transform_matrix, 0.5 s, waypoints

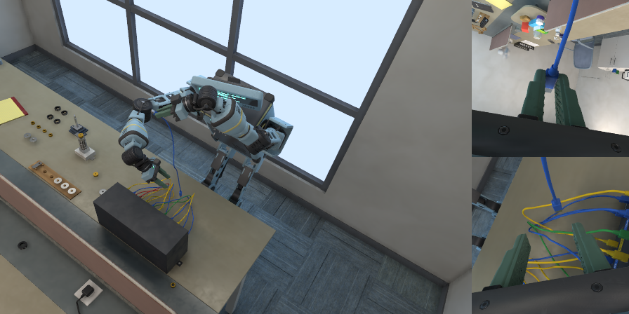R 563 -41 248, -35 59 -73, 87 50 -1, 50. L 574 -53 666, 43 -75 -50, 87 50 0, 13. Base. Camera 1344 681 1568, -62 -30 -72, -55 83 12
right matrix: -0.358 0.866 -0.350 0.563 0.634 0.500 0.590 -0.041 0.686 -0.011 -0.728 0.248; gripper: 0.050
left matrix: -0.250 0.868 0.430 0.574 0.438 0.497 -0.749 -0.053 -0.863 0.001 -0.504 0.666; gripper: 0.013
base: 0.000 0.000 0.000

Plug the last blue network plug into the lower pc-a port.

right matrix: -0.358 0.866 -0.350 0.563 0.634 0.500 0.590 -0.041 0.686 -0.010 -0.727 0.248
left matrix: -0.250 0.868 0.430 0.574 0.438 0.497 -0.749 -0.054 -0.863 0.001 -0.505 0.666; gripper: 0.000
base: 0.000 0.040 0.000
